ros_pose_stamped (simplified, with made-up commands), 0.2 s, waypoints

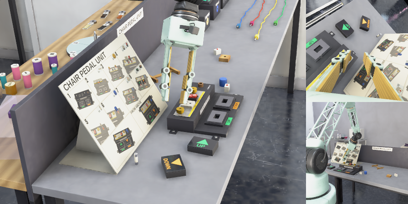R 753 327 116, -2 54 -84, 81 50 31, 48. Camera 274 1689 864, 33 -82 -47, -94 -35 -6
pose: {position: {x: 0.7530, y: 0.3272, z: 0.1159}, orientation: {x: -0.433, y: -0.856, z: -0.248, w: 0.135}}
gripper: {position: 0.0477}

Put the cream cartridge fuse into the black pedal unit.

pose: {position: {x: 0.7645, y: 0.3861, z: 0.1165}, orientation: {x: -0.308, y: -0.927, z: -0.201, w: 0.072}}
